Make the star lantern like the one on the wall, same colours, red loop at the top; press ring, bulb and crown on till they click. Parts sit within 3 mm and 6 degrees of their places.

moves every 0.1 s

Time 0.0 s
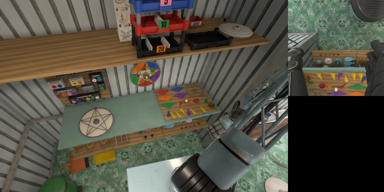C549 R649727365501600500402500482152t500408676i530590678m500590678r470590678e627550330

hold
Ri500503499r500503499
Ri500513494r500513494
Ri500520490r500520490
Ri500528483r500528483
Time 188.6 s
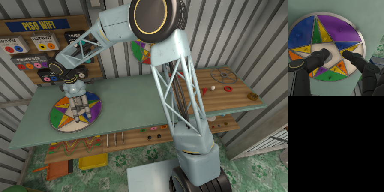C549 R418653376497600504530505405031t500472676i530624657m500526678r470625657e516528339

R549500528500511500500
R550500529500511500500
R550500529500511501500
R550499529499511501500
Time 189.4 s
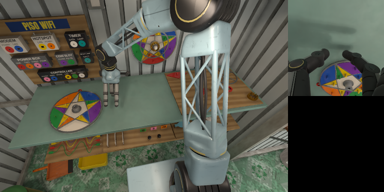C549 R461653401496600505497505400031t500472676i530624657m500526678r470625657e539521336

R549500529500512500500
R549500528500511500500
R550499529500511501500
R550500529500511501500
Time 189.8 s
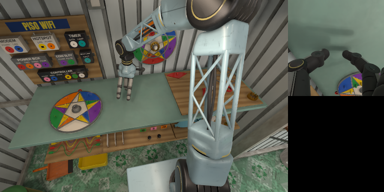C549 R482653413495600505480504402031t500472676i530624657m500526678r470625657e548521336

R549500529500511501500
R549500529500511500500
R549500529500511500500
R549500529500511501500
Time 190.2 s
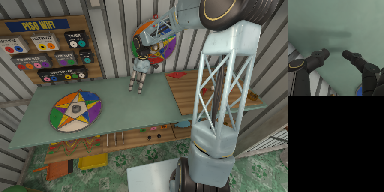C549 R504653426495600506464503407031t500472676i530624657m500526678r470625657e557522338

R550500528499512501500
R550500529500512501500
R549501529500511501500e509506507
R549500528500511501500e504506508
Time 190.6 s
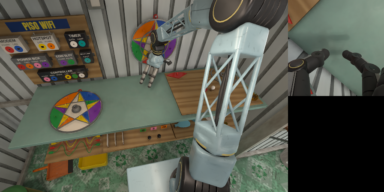C549 R525653438494600506449502414031t500472676i530624657m500526678r470625657e564525341

R548500529500511500500e502507509
R550500529500510500500e504509511
R549500529500508500500e508512513
R549500529500507500500e510514515
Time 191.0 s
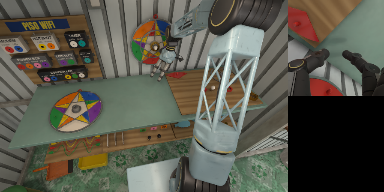C549 R547652451493600506437500423031t500472676i530624657m500526678r470625657e566529346

R550502529500506500500e510515516
R549505528500504500500e508517518
R544512526501502500500e507519519
R536520521501501500500e507520519
